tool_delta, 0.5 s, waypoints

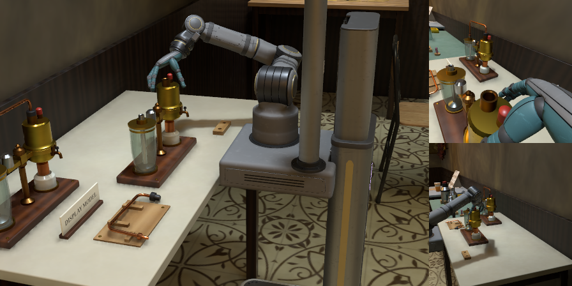R -155 526 1642, 12 81 -57, -98 0 -21, 81, tips 13 -8 104, 20 86 105, 6 86 106. Base. Camera 733, -1 40 92, 100 3 0

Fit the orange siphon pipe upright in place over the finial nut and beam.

R533512472494486511500t501499500i500500500m500500500 B501501500
